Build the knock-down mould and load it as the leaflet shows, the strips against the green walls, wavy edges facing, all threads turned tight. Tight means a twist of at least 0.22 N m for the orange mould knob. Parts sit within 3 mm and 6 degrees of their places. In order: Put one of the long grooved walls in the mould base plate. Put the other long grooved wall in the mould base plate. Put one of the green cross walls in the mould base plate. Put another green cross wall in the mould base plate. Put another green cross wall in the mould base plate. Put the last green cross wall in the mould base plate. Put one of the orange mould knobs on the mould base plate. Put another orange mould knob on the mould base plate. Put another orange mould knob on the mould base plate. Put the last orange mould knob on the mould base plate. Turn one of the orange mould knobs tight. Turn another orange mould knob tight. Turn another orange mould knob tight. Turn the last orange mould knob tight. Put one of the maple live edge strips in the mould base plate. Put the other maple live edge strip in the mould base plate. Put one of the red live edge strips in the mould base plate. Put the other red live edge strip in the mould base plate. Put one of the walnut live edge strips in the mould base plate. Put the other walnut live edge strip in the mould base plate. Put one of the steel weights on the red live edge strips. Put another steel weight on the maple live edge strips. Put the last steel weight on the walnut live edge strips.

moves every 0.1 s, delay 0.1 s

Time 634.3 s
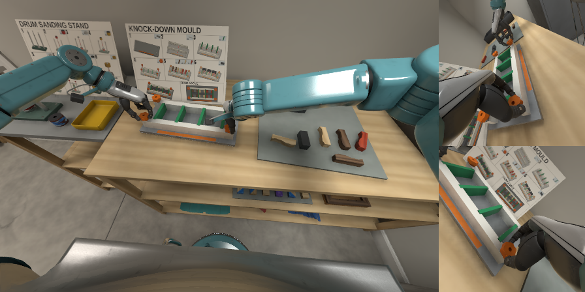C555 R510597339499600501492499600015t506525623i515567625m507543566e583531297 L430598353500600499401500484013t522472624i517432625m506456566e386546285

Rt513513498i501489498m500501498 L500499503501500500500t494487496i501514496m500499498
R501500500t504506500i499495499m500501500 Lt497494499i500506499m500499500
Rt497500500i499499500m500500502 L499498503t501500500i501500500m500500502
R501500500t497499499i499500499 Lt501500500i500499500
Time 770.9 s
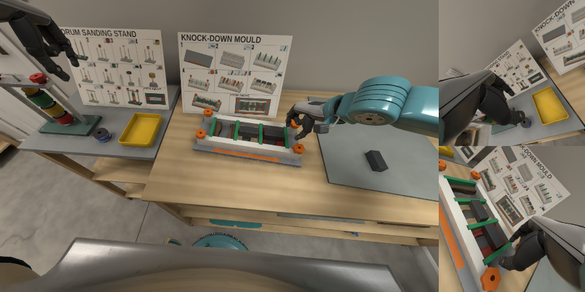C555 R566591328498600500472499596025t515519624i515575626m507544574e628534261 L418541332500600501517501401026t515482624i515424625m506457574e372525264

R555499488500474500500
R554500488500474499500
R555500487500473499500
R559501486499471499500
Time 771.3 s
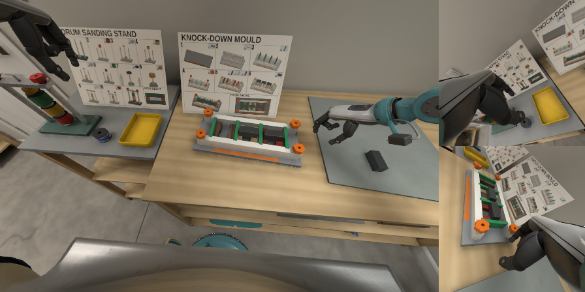C555 R589591322499600500438499578025t515519624i515575626m507544574e635535241 L418541332500600501517501401026t515482624i515424625m506457574e372525264

R562500485499470499500
R562500484500470499500
R560501484500473500500
R555502486499477499500e497498516
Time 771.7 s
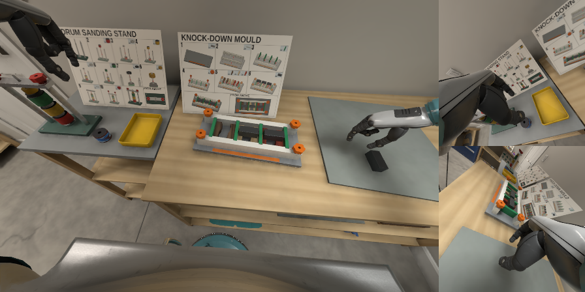C555 R615591316499600500412499547025t515519624i515575626m507544574e636536237 L418541332500600501517501401026t515482624i515424625m506457574e372525264

R548504487499480499500
R539509490499484499500
R529515492499488499500
R516519496499493498500
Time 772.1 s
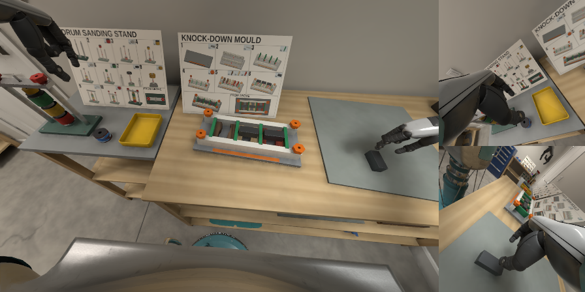C555 R635594311498600501403498523025t515519624i515575626m507544574e634537243 L418541332500600501517501401026t515482624i515424625m506457574e372525264

R506518499499496498500
R502512500
R500505500
hold
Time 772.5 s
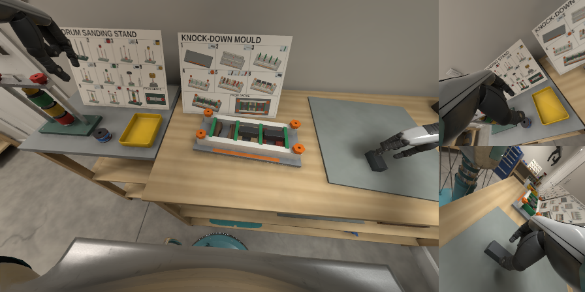C555 R638600310500600500402500518025t515519624i515575626m507544574e633539248 L418541332500600501517501401026t515482624i515424625m506457574e372525264

hold
R500500500
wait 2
R500511502
R500522503500499500500
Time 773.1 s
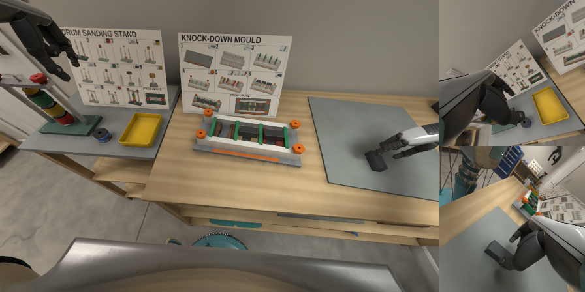C555 R638600310500600500402500518025t515519624i515575626m507544574e633539248 L418541332500600501517501401026t515482624i515424625m506457574e372525264

R500525502
R500520501
R500511500
hold
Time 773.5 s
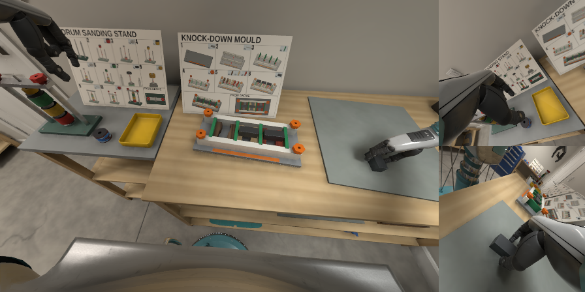C555 R638609311500600500401500517025t515519624i515575626m507544574e632542251 L418541332500600501517501401026t515482624i515424625m506457574e372525264

hold
hold
Rt500505500i500494500
hold
Rt500505500i500494500
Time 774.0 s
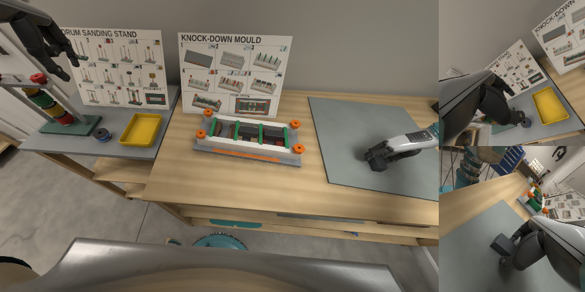C555 R638610311500600500401500517022t515521624i515572626m507544574e632543251 L418541332500600501517501401026t515482624i515424625m506457574e372525264

Rt500504500i500494500
Rt500504500i500494500
Rt500504500i500494500
Rt500501500i500498500
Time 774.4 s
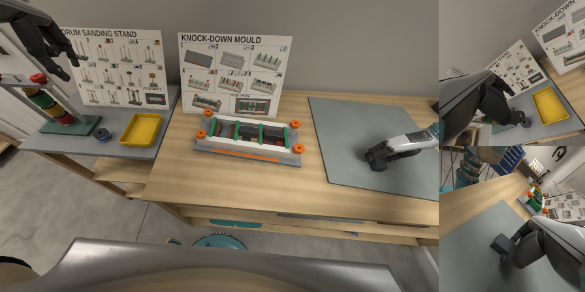C555 R638610311500600500401500517014t515525624i515566626m507544574e632543251 L418541332500600501517501401026t515482624i515424625m506457574e372525264

Rt500506499i501493498m500500499
Rt501512497i502487496m500500497
Rt502516495i503484494
R501497500t501515496m500500497
R500490500t501516496i503483495m500500497
R500484500m500500497
R500482500i502484495m500500497
